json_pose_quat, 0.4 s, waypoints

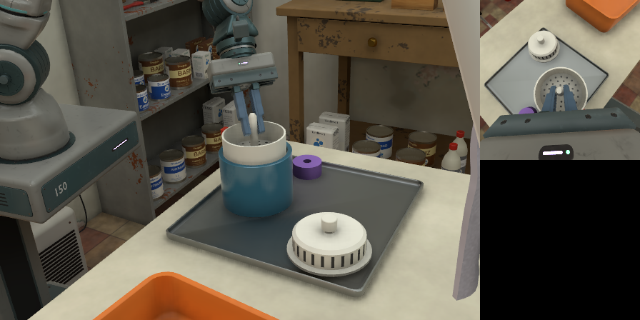R 524 40 147, 34 -44 -83, -80 -60 -1, 13. Camera 855 -758 525, -37 81 -45, 92 38 -6
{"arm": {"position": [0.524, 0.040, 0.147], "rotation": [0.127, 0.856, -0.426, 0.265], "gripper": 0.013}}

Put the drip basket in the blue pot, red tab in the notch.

{"arm": {"position": [0.524, 0.040, 0.115], "gripper": 0.000}}
